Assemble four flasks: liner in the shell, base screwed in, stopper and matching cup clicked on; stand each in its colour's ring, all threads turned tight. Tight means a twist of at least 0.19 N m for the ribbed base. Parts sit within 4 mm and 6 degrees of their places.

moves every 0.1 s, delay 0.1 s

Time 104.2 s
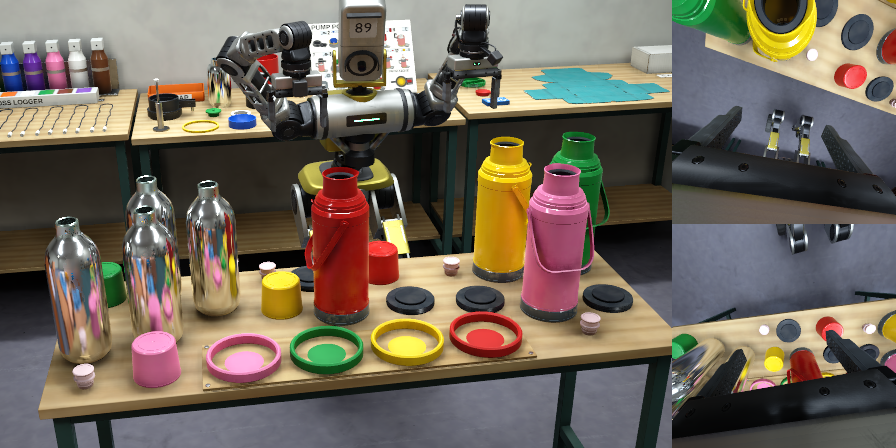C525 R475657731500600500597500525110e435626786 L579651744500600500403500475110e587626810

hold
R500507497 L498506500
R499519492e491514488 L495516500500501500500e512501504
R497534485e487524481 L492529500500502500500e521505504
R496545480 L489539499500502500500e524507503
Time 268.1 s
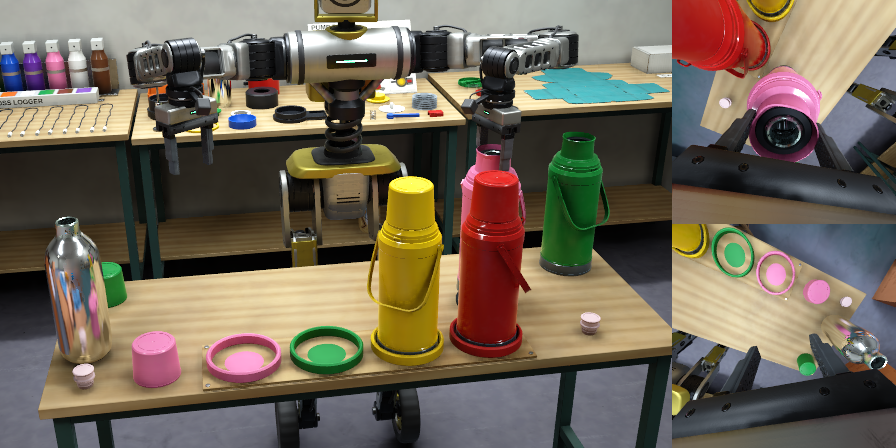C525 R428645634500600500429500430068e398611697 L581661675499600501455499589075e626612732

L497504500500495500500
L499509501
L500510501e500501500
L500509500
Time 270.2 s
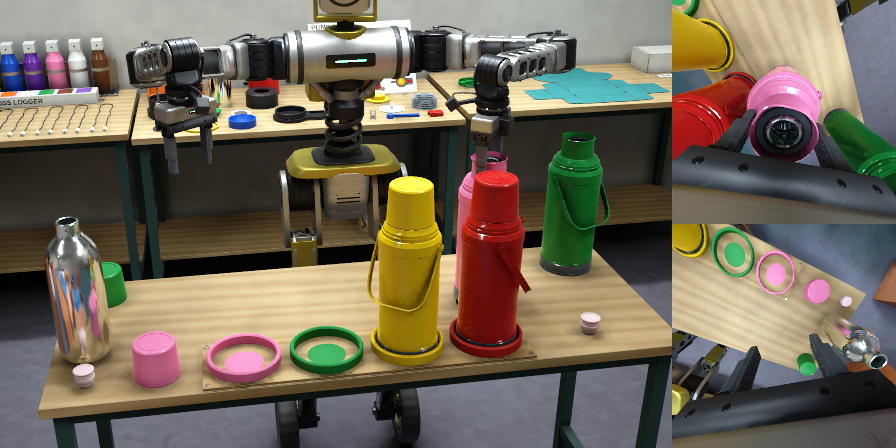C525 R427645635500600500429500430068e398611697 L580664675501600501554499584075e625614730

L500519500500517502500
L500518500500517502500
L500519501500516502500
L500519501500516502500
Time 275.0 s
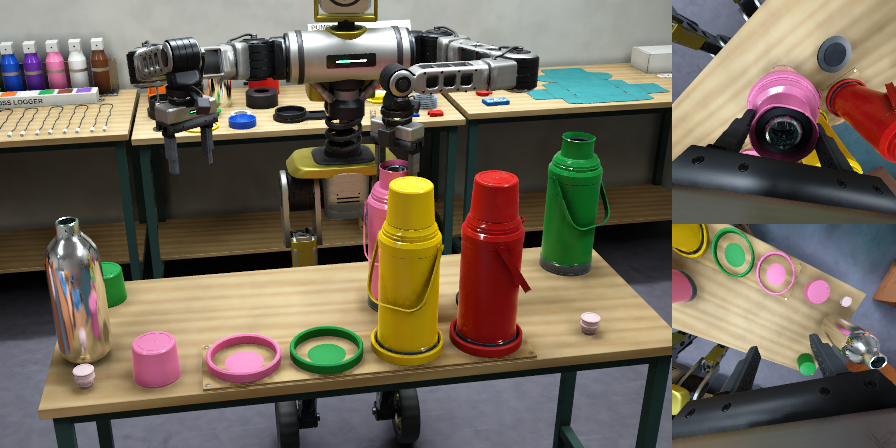C525 R428645634500600500429500430068e398611697 L530669675501600500573499431092e597617701

hold
L500500501
hold
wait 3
L500488500
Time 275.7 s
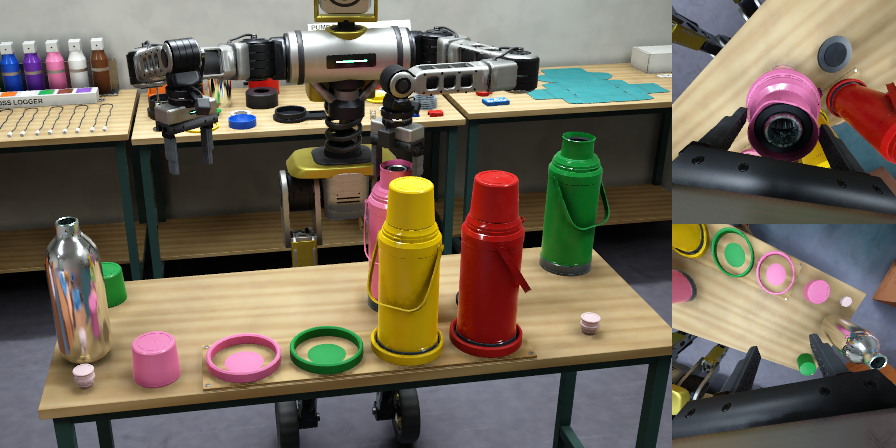C525 R428645634500600500429500430068e398611697 L530670676501600500573499431097e597617702

L501476500500500501500
L504469499500501501500
L510470499501502500497
L521477499502504499500
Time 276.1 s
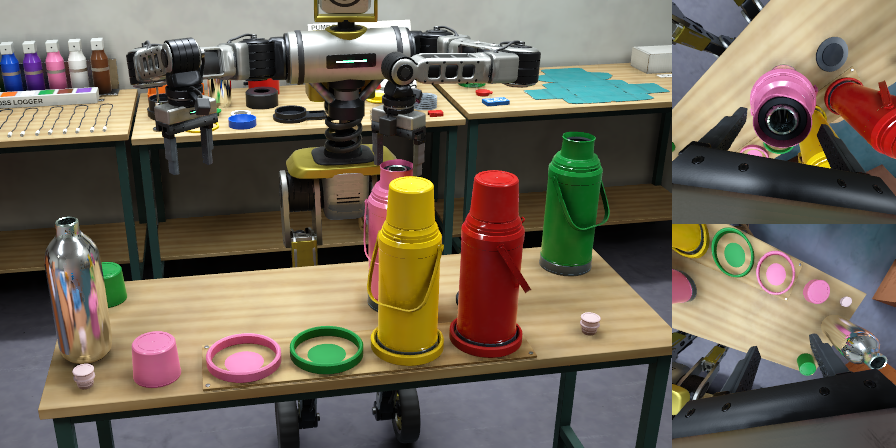C525 R428645634500600500429500430068e398611697 L531661675500600500572500431097e598613702

L534487498502507498500
L545495497502511497500
L551501497503514496495
L553506497503516495500
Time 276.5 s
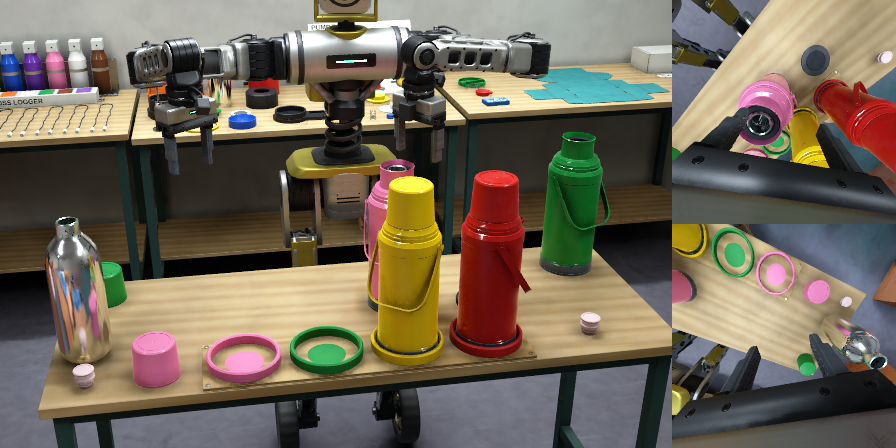C525 R428645634500600500429500430068e398611697 L544654675503600503565500424094e605611708

L553510497503517495496
L552515497503518494500
L550520496503518494497
L548525496502517494500e516506519
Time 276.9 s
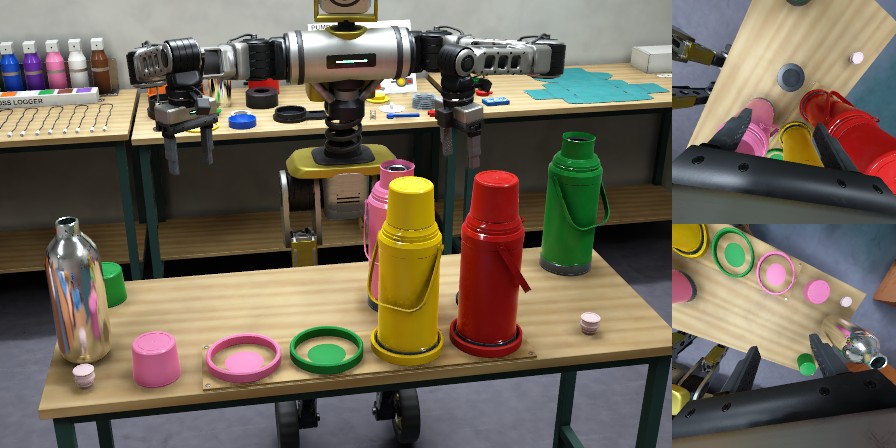C525 R428645634500600500429500430068e398611697 L567659673511599505544500410085e615614717

L546527495501517494497
L544529493501518494500
L543532491501518494496
L541533489501518494500
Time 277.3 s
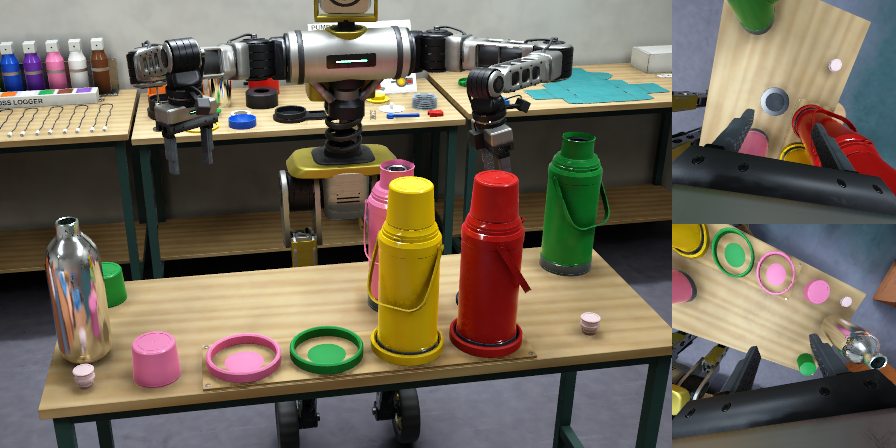C525 R428645634500600500429500430068e398611697 L587670671520598504520500402079e622617724

L540534488500518494497
L538534486500518494500
L537535484499517494497
L534537481499517494500
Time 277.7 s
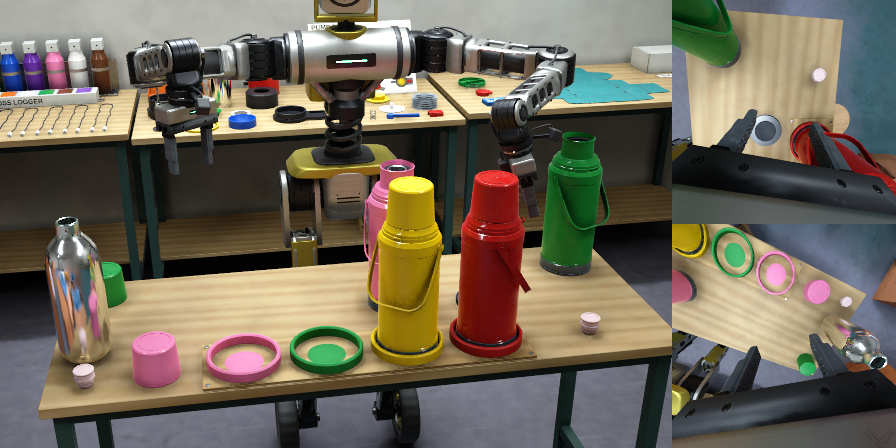C525 R428645634500600500429500430068e398611697 L604685666529596498493500400072e624622728

L531539479498518494496
L527540477498518494500
L524541476497518495497
L522541474497518495500
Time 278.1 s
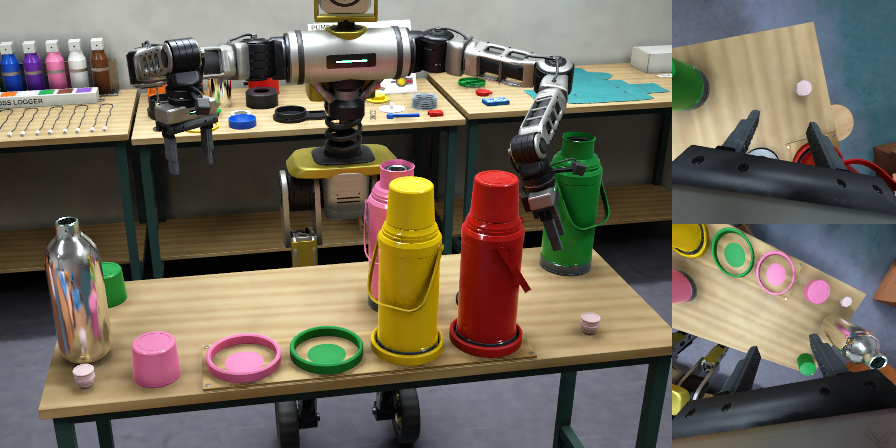C525 R428645634500600500429500430068e398611697 L618701657536593488468500405065e623628728

L522541474497517495500
L520541474497515496500
L519539476497512497497
L514531481497509498500
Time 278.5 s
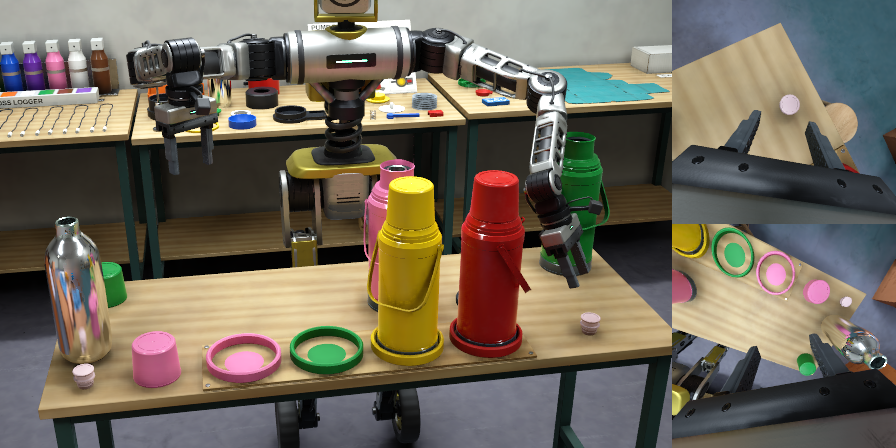C525 R428645634500600500429500430068e398611697 L628719647538589476446501416062e618636723

L509522486498505499500
L504511492
L501503497499501500500
hold
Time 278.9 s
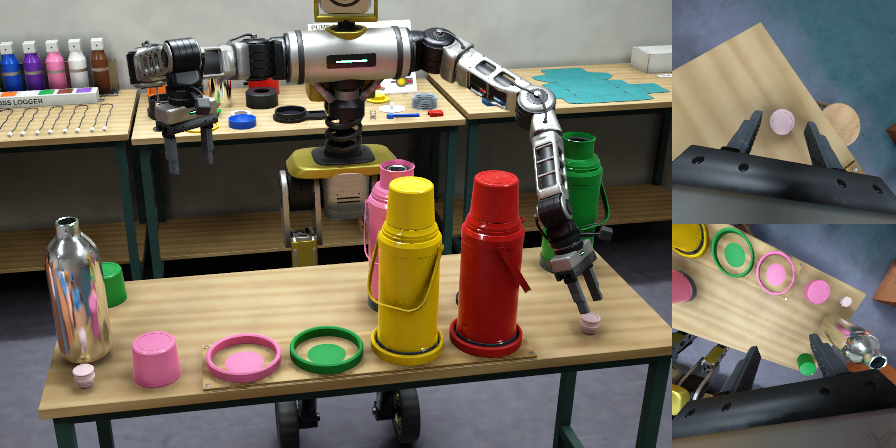C525 R428645634500600500429500430068e398611697 L633729641538588471439500421059e612643718

hold
hold
hold
L500508500500499500500
L500515500
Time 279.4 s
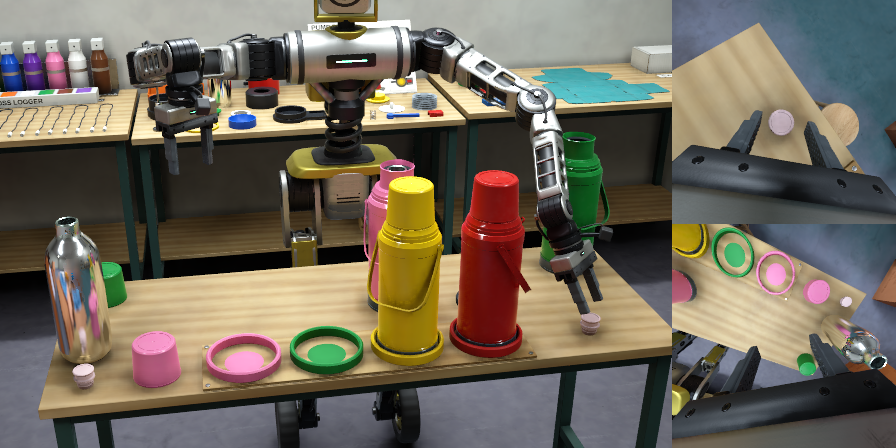C525 R428645634500600500429500430068e398611697 L633729640537588470438499421059e612643719

L500518500
L500515500
L500511500
L500507501501500500460
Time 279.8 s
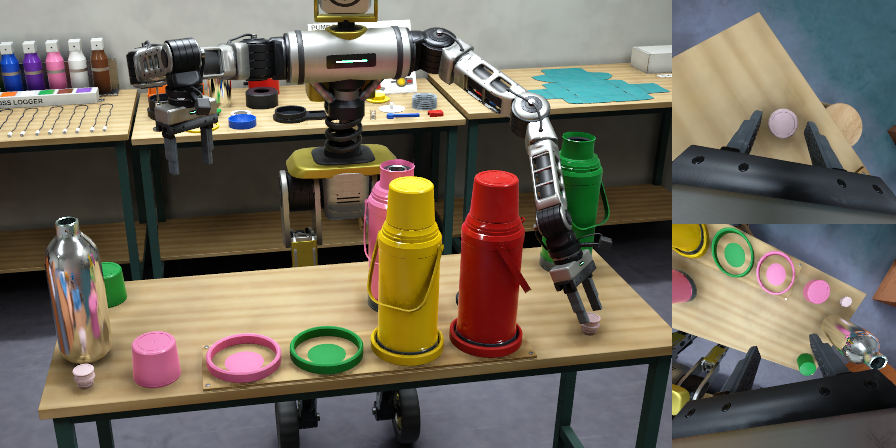C525 R428645634500600500429500430068e398611697 L633735640538588470439499421059e609647717

L500503500500500500460
L500502500500500500460
L500502500500500500490
L500502500500500500490
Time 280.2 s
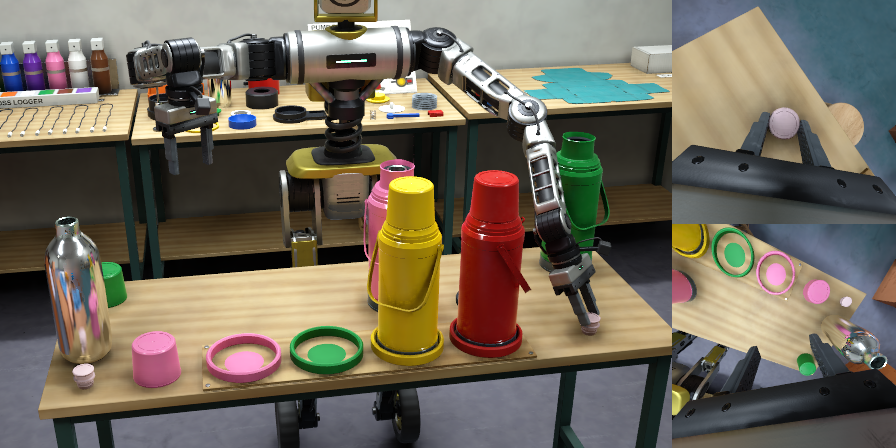C525 R428645634500600500429500430068e398611697 L633737640538588471439500421039e607648716

L500502500500500500490
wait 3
L499490501
L497476503
L494461507500501500500
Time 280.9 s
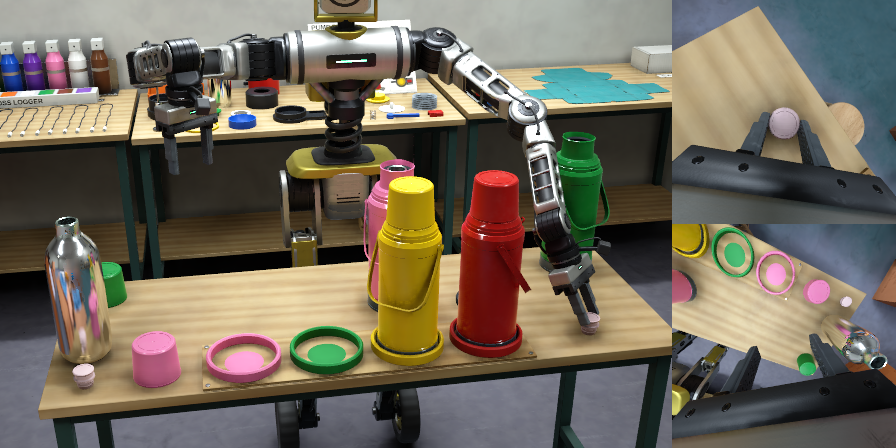C525 R428645634500600500429500430068e398611697 L633736641538588471439500421039e608647717

L489453513
L485451517500502500500e527466521
L481453520500503500500
L478455523501504500500
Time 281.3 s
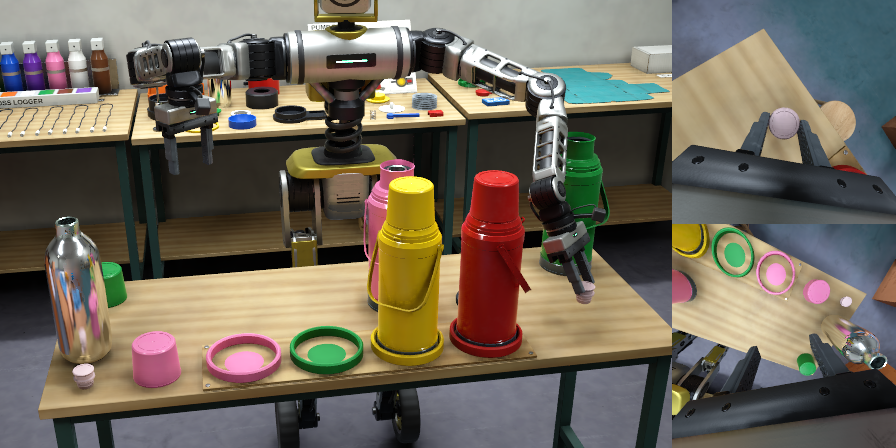C525 R428645634500600500429500430068e398611697 L628717645537588469437500422039e620635724

L476456524501504500500
L474458524501504500500
L471459523500504501500
L467462522500504501500
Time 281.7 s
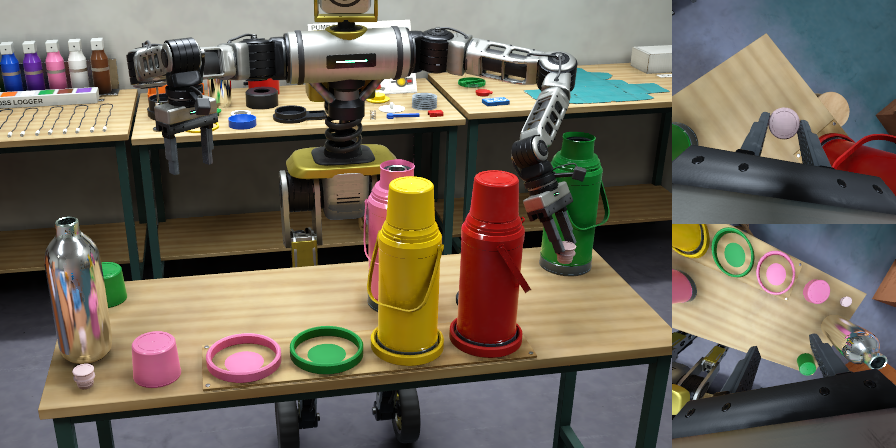C525 R428645634500600500429500430068e398611697 L618699655536588468433500426039e627625735

L463464520501504500500
L461466519501504500500
L459467517501504500500
L458468516500504500500
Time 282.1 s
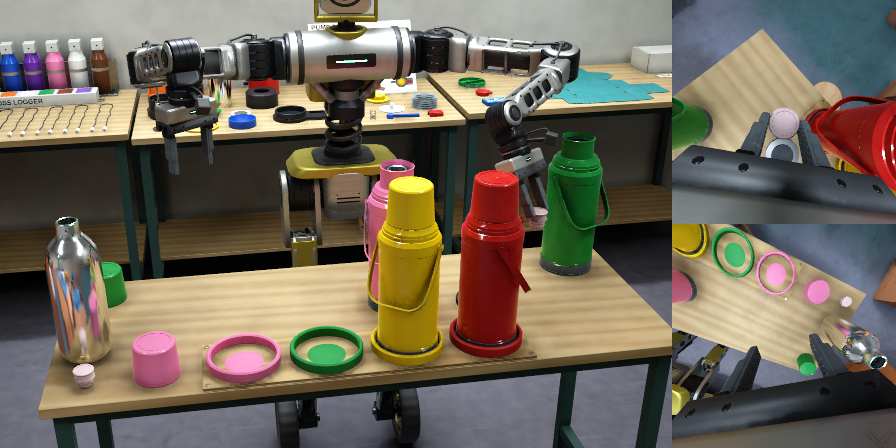C525 R428645634500600500429500430068e398611697 L603683664533588466428500430039e629621739

L457468515500504500500
L456468512500503500500e490486479
L455469509501504500500e485483473
L454470507501504500500e480482469
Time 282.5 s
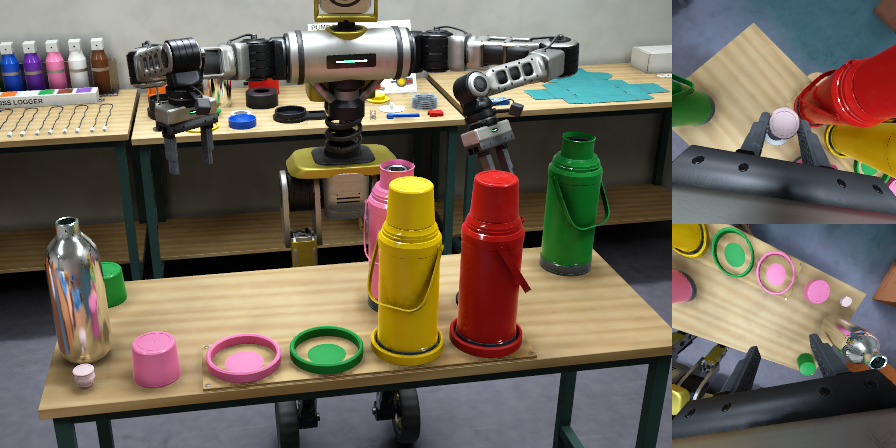C525 R428645634500600500429500430068e398611697 L585669671531588463425499434039e627616733

L454471506500504500500
L453472504500504500500
L452474504500504500500
L450478503500504501500e464472471
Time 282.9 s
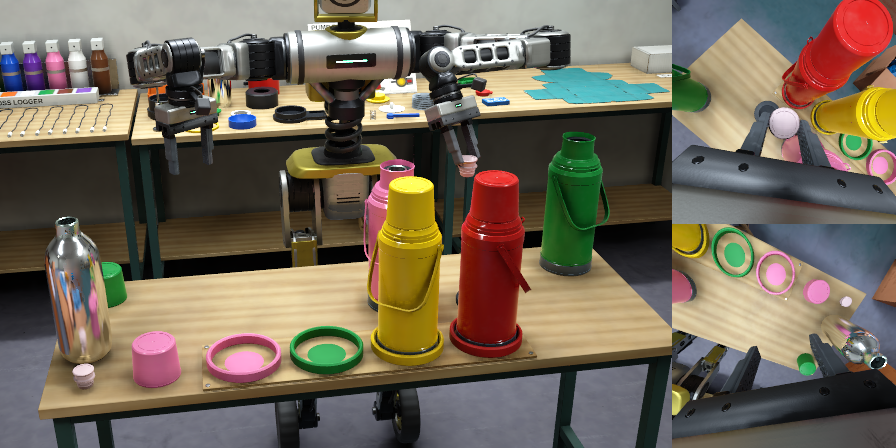C525 R428645634500600500429500430068e398611697 L566656673529588462421500439039e617609719

L449482503500504501500e460469474
L448491503500503500500e456470476
L450500503500503500500e454481477
L460504502e464492482
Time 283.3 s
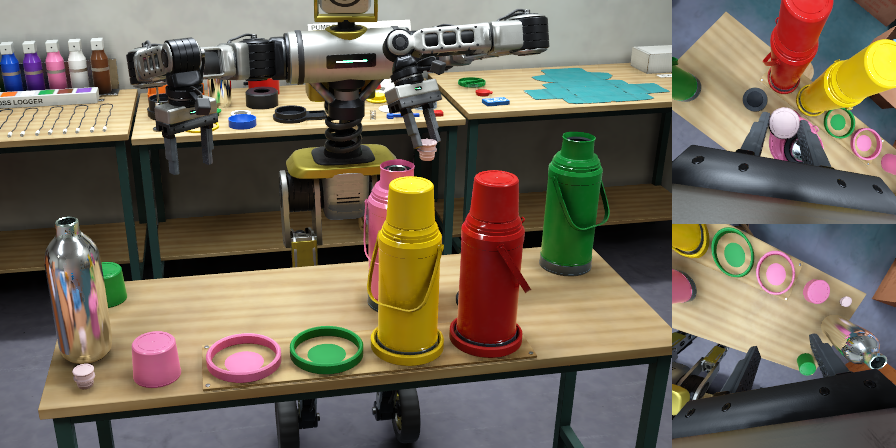C525 R428645634500600500429500430068e398611697 L544649675527588461418500443039e600597707

L473505502e475499488
L486504501500501501500e488500494
hold
hold
